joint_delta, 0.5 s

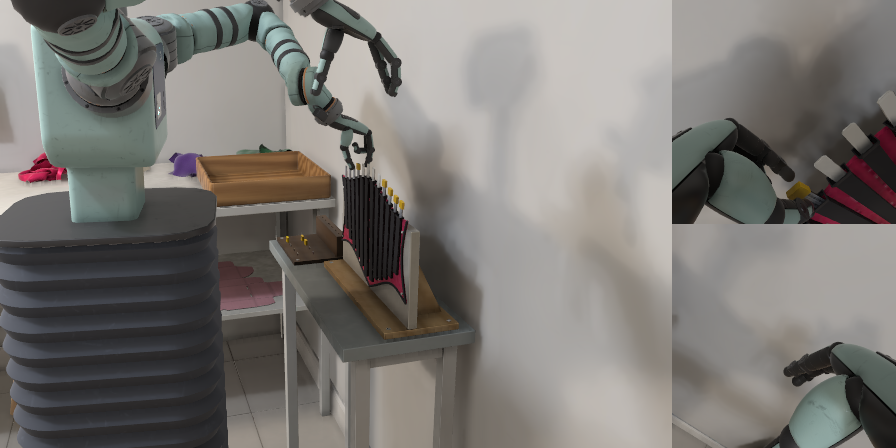R joints 133 113 -109 133 -114 85 -158, 359 -335 483, 0 0 -100, 100 0 0, 81, tips 13 -10 103, 18 89 104, 3 90 105. L joints 89 66 -101 125 62 -80 131, 463 195 266, 10 -3 -100, -98 -20 -9, 11, tips 13 -22 105, 13 -55 106, 6 -37 59. Torso joints 365. Base. Camera 201 -1249 581, 14 95 -29, 99 -15 0

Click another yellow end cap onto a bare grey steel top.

Rt500500500 L527528512515540498475499t500499500i500500500m500500503 B500500500
